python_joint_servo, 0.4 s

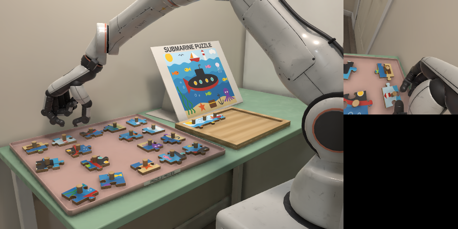R joints -16 38 78 23 46 -72, 730 296 53, 0 -1 -100, 59 81 -1, 10, tips 24 44 155, 25 89 157, 9 62 105, -14 57 94, -30 55 85. Torso joints 372. Base. Camera -204 538 374, 80 -53 -30, -55 -83 -1
arm.servo_j([-0.284, 0.656, 1.362, 0.396, 0.799, -1.256])
arm.gripper.move(0.010)
arm.move_thumb(0.024, 0.044, 0.155)
arm.move_index(0.025, 0.089, 0.157)
arm.move_middle(0.009, 0.062, 0.105)
arm.move_ring(-0.014, 0.057, 0.094)
arm.move_little(-0.030, 0.055, 0.085)
torso.move(0.372)
base.move(0.000, 0.000, 0.000)

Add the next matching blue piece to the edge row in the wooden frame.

arm.servo_j([-0.294, 0.719, 1.313, 0.450, 0.807, -1.334])
arm.move_index(0.025, 0.089, 0.156)
arm.move_middle(0.008, 0.062, 0.105)
arm.move_ring(-0.014, 0.057, 0.093)
